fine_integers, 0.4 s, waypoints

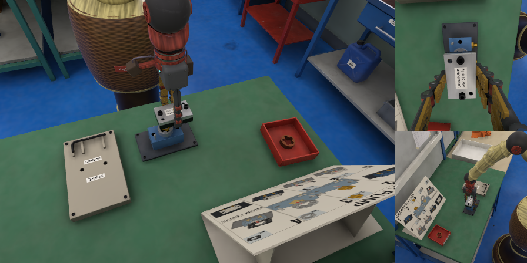R 517 175 122, 0 1 -100, -96 -26 -1, 55. Base. Camera 953 166 619, -59 11 -80, 11 99 5
51678,17455,12225,-24874,18993,92,5511,0,0,0

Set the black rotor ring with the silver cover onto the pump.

52356,14947,10577,-24904,19024,-26,4578,-8,-10,-2
